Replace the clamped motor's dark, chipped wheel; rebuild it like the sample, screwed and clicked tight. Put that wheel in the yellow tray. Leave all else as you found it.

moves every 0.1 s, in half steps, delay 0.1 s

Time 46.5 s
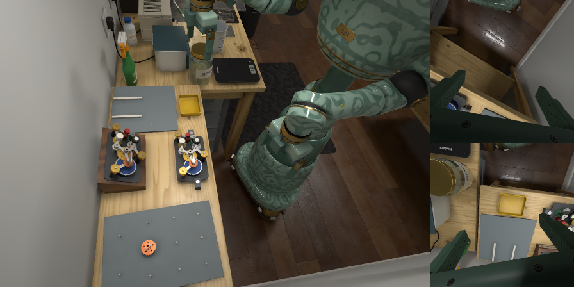C557 R500622422501600500549499413110e568584441 L559645337500600501549501413110e627591360

hold
R500498500 L500498500
Re497510501 Le497512505
Re494522503 Le497522510
Re492528502 L502500501e496528512
R500498500e492524502 Le494524511
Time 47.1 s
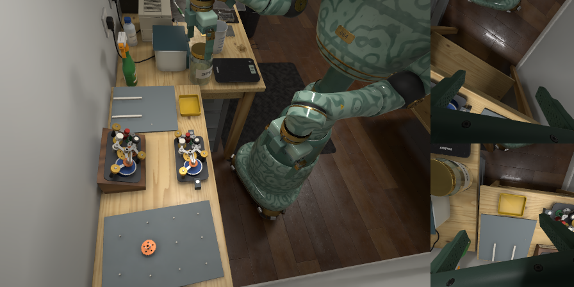C557 R500622422501600500549499413110e567586441 L559645336500600501549501413110e627593361

R502500501e495516502 L502500501
hold
hold
hold
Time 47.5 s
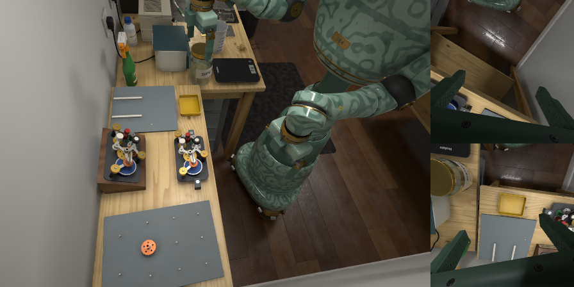C557 R500622422501600500549499413110e566590441 L559645337500600501549501413110e626596362

hold
hold
Le507502479
Le513502464
hold
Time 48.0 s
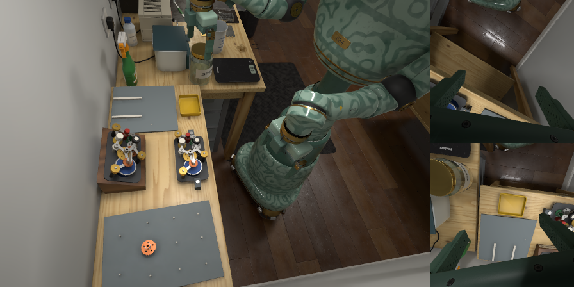C557 R500622423501600500549499413110e566590441 L559645337500600501549501413110e627596361

hold
hold
hold
R500498500
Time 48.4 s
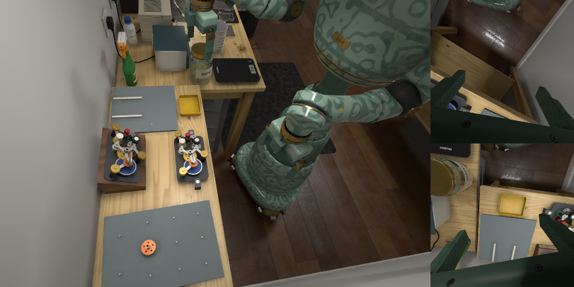C557 R500622422501600500549499413110e566590441 L559645337500600501549500413110e628597358

Re492504519
hold
hold
hold
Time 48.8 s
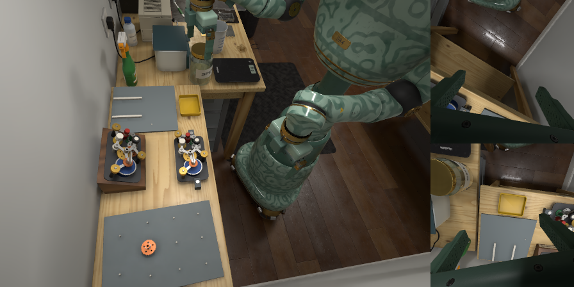C557 R500622422501600500549500413110e565590444 L559645337500600501549501413110e628596358

hold
hold
B504504496
B510512488
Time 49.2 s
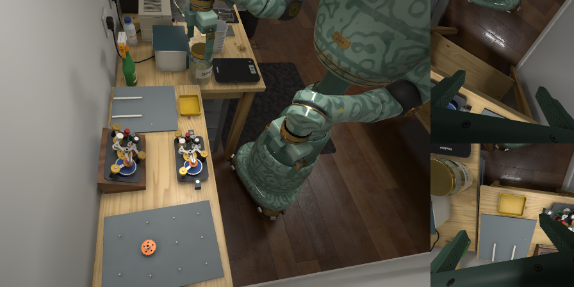C557 R500622422501600500549499413110e565590444 L559645337500600501549501413110e628596358

B517520479
B522526474
L498502495 B525529471
B525530470
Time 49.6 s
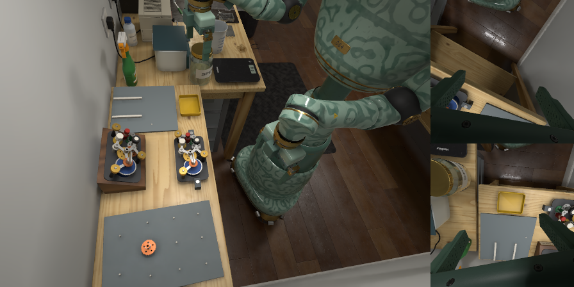C557 R498622420501600500545499411110e564590438 L553645331500600501544500410110e623596349

B523527472
B519521478
B512514486
B506506494
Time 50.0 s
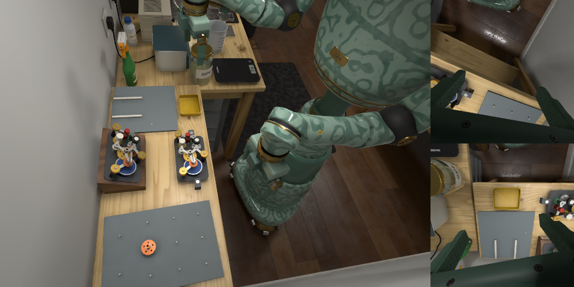C557 R496622415501600500537500407110e563590428 L543646323500600501537501407110e614596335

B503501498
B506501498
B510502495
B515503493
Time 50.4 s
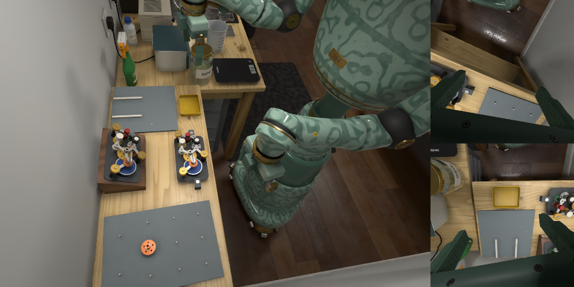C557 R495622415501600500536499407110e562590427 L541645322500600501536501407110e611596333

B519504491
B523505490
B525505488
B527505487
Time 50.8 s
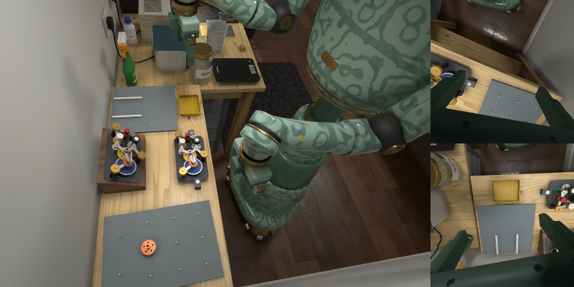C557 R489622414501600500534499406110e556590424 L534646320500600501534501406110e603596329

B529505486
B530506486
B531506486
B530506486
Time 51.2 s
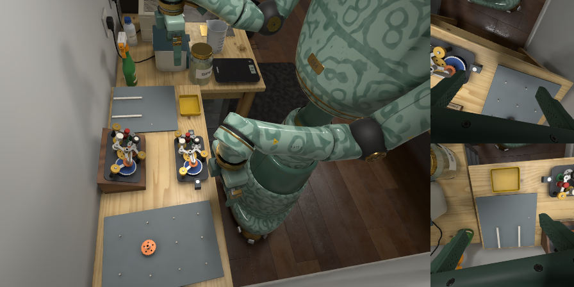C557 R479622413501600500530499405110e547590420 L519645317500600501530500405110e590596323

B529505486
B527505487
B525505488
B522504490
